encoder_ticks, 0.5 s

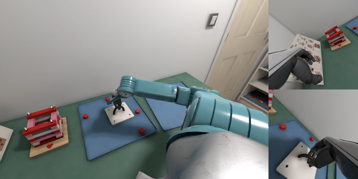R joints 5 62 -4 114 31 -74 58, 456 -463 62, 0 0 -100, 85 -53 0, 8, tips 15 34 125, 24 57 126, 7 58 125. L joints 74 24 -57 119 42 -107 61, 483 69 225, 0 0 -100, -99 16 0, 50, tips 15 -14 124, 21 -79 125, 4 -79 125. Torso joints 290. Base. Head -59 37. Camera 120 -74 559, 41 -68 -60, -86 -52 0
2110,2749,2006,3343,2399,1203,2703,8,15,34,125,24,57,126,7,58,125,2886,2319,1403,3403,2528,836,2747,50,15,-14,124,21,-79,125,4,-79,125,290,0,0,2048,1378,2471

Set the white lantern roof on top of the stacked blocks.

2118,2767,2023,3362,2425,1178,2702,0,15,42,122,23,53,124,7,54,123,2886,2319,1404,3403,2528,836,2747,50,15,-14,124,21,-80,125,4,-79,125,290,0,0,2048,1379,2471
